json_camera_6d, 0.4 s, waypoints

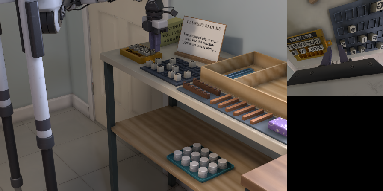R 45 -194 1927, 2 91 41, 58 33 -75, 23. Base. Camera 690, -2 -91 -41
{"arm": {"position": [0.045, -0.194, 1.927], "rotation": [0.817, -0.250, 0.520, 0.576, 0.326, -0.749], "gripper": 0.023}, "base": [0.000, 0.000, 0.000]}

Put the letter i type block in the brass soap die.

{"arm": {"position": [0.098, -0.154, 1.860], "rotation": [0.822, -0.248, 0.513, 0.569, 0.321, -0.757], "gripper": 0.023}, "base": [0.000, 0.000, 0.000]}
